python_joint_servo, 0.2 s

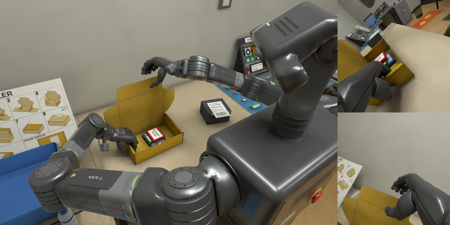R joints 69 23 -58 114 20 -77 76, 541 21 1092, 43 41 -80, 88 -1 47, 48, tips 15 15 125, 21 78 125, 4 78 125, -13 79 122, -28 81 109. L joints 70 42 -87 76 120 -61 -80, 479 160 807, -1 -8 -100, 14 99 -9, 4, tips 16 -38 123, 21 -57 125, 4 -57 125, -12 -55 121, -27 -55 109. Torso joints 292. Base. Camera -134 380 1566, 63 -43 -65, -54 -84 2
right.servo_j([1.197, 0.405, -1.019, 1.995, 0.341, -1.340, 1.332])
right.gripper.move(0.048)
right.move_thumb(0.015, 0.015, 0.125)
right.move_index(0.021, 0.078, 0.125)
right.move_middle(0.004, 0.078, 0.125)
right.move_ring(-0.013, 0.079, 0.122)
right.move_little(-0.028, 0.081, 0.109)
left.servo_j([1.229, 0.734, -1.514, 1.324, 2.088, -1.063, -1.394])
left.gripper.move(0.004)
left.move_thumb(0.016, -0.038, 0.123)
left.move_index(0.021, -0.057, 0.125)
left.move_middle(0.004, -0.057, 0.125)
left.move_ring(-0.012, -0.055, 0.121)
left.move_little(-0.027, -0.055, 0.109)
torso.move(0.292)
base.move(0.000, 0.000, 0.000)

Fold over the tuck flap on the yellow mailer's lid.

right.servo_j([1.198, 0.393, -1.020, 1.950, 0.339, -1.307, 1.318])
right.move_little(-0.027, 0.081, 0.109)
left.servo_j([1.228, 0.734, -1.514, 1.323, 2.088, -1.062, -1.395])
left.gripper.move(0.000)
left.move_thumb(0.017, -0.057, 0.116)
left.move_index(0.020, -0.041, 0.118)
left.move_middle(0.004, -0.054, 0.124)
left.move_ring(-0.011, -0.051, 0.120)
